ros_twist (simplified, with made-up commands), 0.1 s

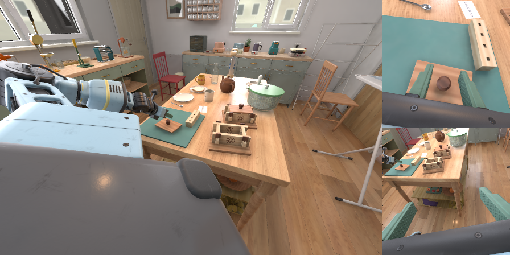R 378 -185 355, 38 84 -40, 92 -40 3, 110. L 274 741 91, 60 43 -67, 59 -81 0, 44. Base. Head 69 37. Camera 171 81 490, 28 75 -60, 94 -35 0

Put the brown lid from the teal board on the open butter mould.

right_twist: {linear: {x: 0.000, y: 0.000, z: 0.000}, angular: {x: 0.00, y: 0.00, z: 0.00}}
right_gripper: {position: 0.110}
left_twist: {linear: {x: -0.002, y: 0.001, z: -0.028}, angular: {x: 0.00, y: 0.00, z: 0.00}}
left_gripper: {position: 0.044}
cmd_vel: {linear: {x: 0.000, y: 0.000}, angular: {z: 0.00}}
head: {pan: 0.00, tilt: 0.00}
